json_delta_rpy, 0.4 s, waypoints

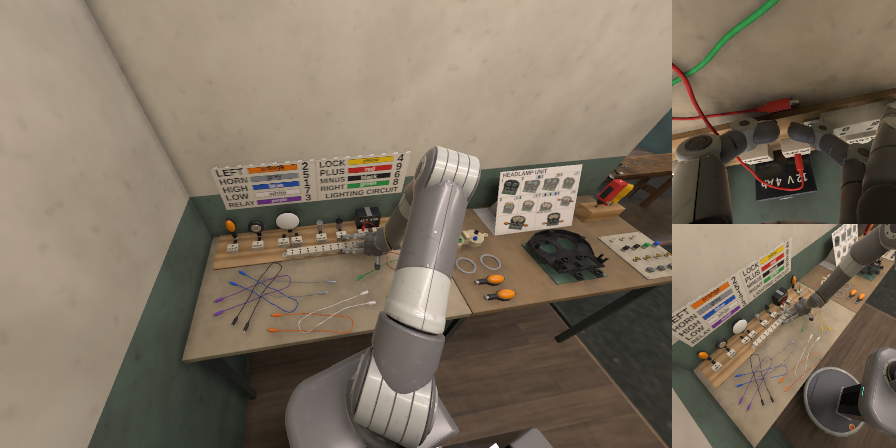R 598 -308 24, 53 -11 -84, 45 88 17, 8, tips 0 -17 158, 30 119 162, 0 14 160, -30 125 157. Base. Camera 14 122 892, 64 -29 -71, -41 -91 0

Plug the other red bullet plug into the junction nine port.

{"arm": {"position": {"x": -3.0, "y": 0.9, "z": -11.7}, "rotation": {"roll": -0.2, "pitch": -0.5, "yaw": 0.0}, "grip": 0.01, "thumb": {"thumb_x": 0.0, "thumb_y": 2.0, "thumb_z": 0.1}, "index": {"index_x": 0.0, "index_y": 6.0, "index_z": -5.0}, "middle": {"middle_x": 0.0, "middle_y": -1.3, "middle_z": -0.4}, "ring": {"ring_x": 0.0, "ring_y": 0.2, "ring_z": 0.0}}}
